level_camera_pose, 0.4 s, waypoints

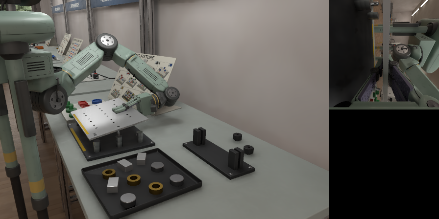R -188 355 1050, -86 12 -49, -11 -99 -6, 6. Base. Camera 1305, 0 31 95, 100 0 0
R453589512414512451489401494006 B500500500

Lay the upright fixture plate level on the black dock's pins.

R453590512413510451491401495000
